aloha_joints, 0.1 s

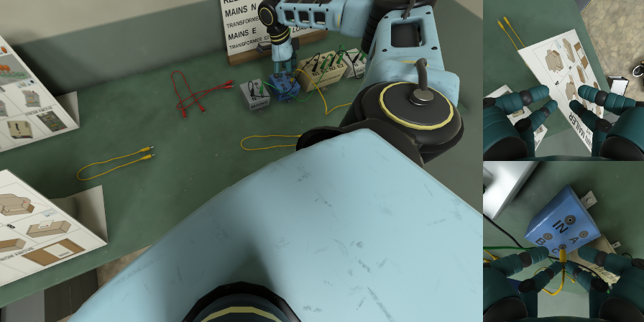R joints 82 70 -100 77 79 -92 67, 413 -533 88, -31 -25 -92, 53 -84 5, 33, tips 19 -24 109, 19 24 109, -19 9 130, -19 -9 129. L joints 97 64 -74 97 97 -112 -12, 460 331 328, -1 0 -100, -67 74 0, 32, tips 19 24 109, 19 -24 109, -19 -17 131, -19 17 131. Torso joints 767. Base. Head -40 68. Camera 97 -37 592, 29 -25 -93, -64 -76 0
[1.700, 1.115, -1.290, 1.699, 1.690, -1.957, -0.216, 0.29, 0.019, 0.024, 0.109, 0.019, -0.024, 0.109, -0.019, -0.017, 0.131, -0.019, 0.017, 0.131, 1.430, 1.218, -1.749, 1.337, 1.380, -1.608, 1.166, 0.29, 0.019, -0.024, 0.109, 0.019, 0.024, 0.109, -0.019, 0.009, 0.130, -0.019, -0.009, 0.129, 0.767, 0.000, 0.000, 0.000, -0.700, 1.180]

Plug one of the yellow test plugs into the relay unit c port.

[1.701, 1.114, -1.290, 1.698, 1.690, -1.958, -0.216, 0.29, 0.019, 0.024, 0.109, 0.019, -0.024, 0.109, -0.019, -0.016, 0.131, -0.019, 0.017, 0.131, 1.428, 1.219, -1.749, 1.336, 1.381, -1.603, 1.165, 0.29, 0.019, -0.024, 0.109, 0.019, 0.024, 0.109, -0.021, -0.001, 0.126, -0.020, 0.001, 0.125, 0.767, 0.000, 0.000, 0.000, -0.700, 1.180]
